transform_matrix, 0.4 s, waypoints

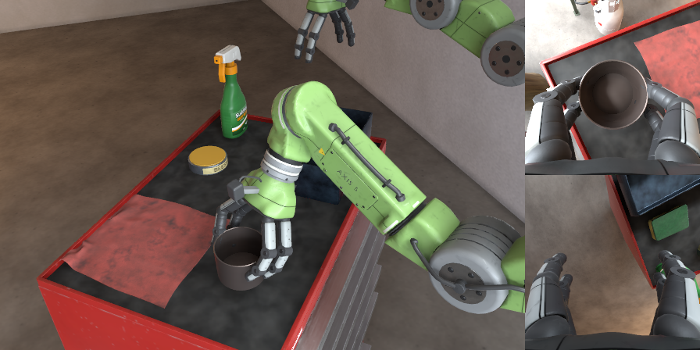R 623 -452 1155, 0 0 -100, 42 91 0, 126, tips 18 -74 147, 18 74 147, -18 74 147, -18 -74 147. L 550 167 1041, 27 39 -88, 90 -43 8, 71, tips 19 45 147, 18 -42 147, -18 -42 147, -18 44 147. Camera 257 683 1606, 36 -74 -57, -91 -41 -4
right matrix: -0.906 0.422 0.000 0.623 0.422 0.906 0.000 -0.452 0.000 0.000 -1.000 1.155; gripper: 0.126; thumb: 0.018 -0.074 0.147; index: 0.018 0.074 0.147; middle: -0.018 0.074 0.147; ring: -0.018 -0.074 0.147
left matrix: 0.349 0.898 0.268 0.550 0.812 -0.433 0.392 0.167 0.469 0.081 -0.880 1.041; gripper: 0.071; thumb: 0.019 0.045 0.147; index: 0.018 -0.042 0.147; middle: -0.018 -0.042 0.147; ring: -0.018 0.044 0.147

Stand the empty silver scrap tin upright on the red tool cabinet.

left matrix: 0.399 0.884 0.244 0.550 0.760 -0.467 0.452 0.179 0.514 0.005 -0.858 1.002; gripper: 0.056; thumb: 0.018 0.037 0.147; index: 0.018 -0.028 0.146; middle: -0.018 -0.029 0.146; ring: -0.018 0.029 0.146
